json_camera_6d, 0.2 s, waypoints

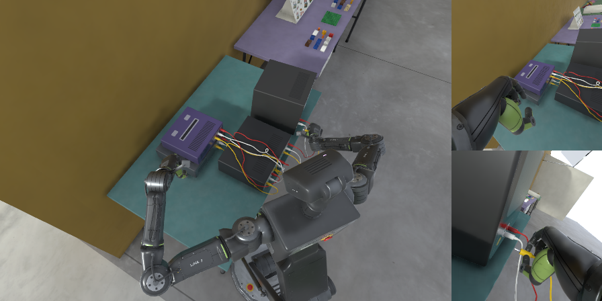R 498 -116 1651, -8 9 99, 44 -89 12, 0, tips 18 35 106, 19 56 107, 7 45 62, -10 42 56, -22 42 51. L -168 74 1087, 39 33 86, 38 79 -48, 11, tips 18 -29 106, 17 -65 107, 6 -43 74, -10 -40 66, -21 -39 60. Base. Camera 1391, 0 -51 -86
{"right": {"position": [0.498, -0.116, 1.651], "rotation": [-0.897, -0.442, -0.030, 0.436, -0.892, 0.118], "gripper": 0.000, "thumb": [0.018, 0.035, 0.106], "index": [0.019, 0.056, 0.107], "middle": [0.007, 0.045, 0.062], "ring": [-0.010, 0.042, 0.056], "little": [-0.022, 0.042, 0.051]}, "left": {"position": [-0.168, 0.074, 1.087], "rotation": [0.836, -0.517, -0.185, 0.384, 0.792, -0.475], "gripper": 0.011, "thumb": [0.018, -0.029, 0.106], "index": [0.017, -0.065, 0.107], "middle": [0.006, -0.043, 0.074], "ring": [-0.010, -0.040, 0.066], "little": [-0.021, -0.039, 0.060]}, "base": [0.000, 0.000, 0.000]}

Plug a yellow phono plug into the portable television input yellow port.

{"right": {"position": [0.481, -0.124, 1.654], "rotation": [-0.894, -0.446, -0.036, 0.439, -0.890, 0.121], "gripper": 0.001, "thumb": [0.020, 0.052, 0.096], "index": [0.022, 0.040, 0.097], "middle": [0.007, 0.045, 0.062], "ring": [-0.010, 0.043, 0.056], "little": [-0.021, 0.041, 0.052]}, "left": {"position": [-0.168, 0.074, 1.087], "rotation": [0.836, -0.517, -0.182, 0.386, 0.791, -0.475], "gripper": 0.011, "thumb": [0.018, -0.029, 0.106], "index": [0.018, -0.065, 0.107], "middle": [0.006, -0.044, 0.074], "ring": [-0.010, -0.040, 0.065], "little": [-0.021, -0.039, 0.060]}, "base": [0.000, 0.000, 0.001]}
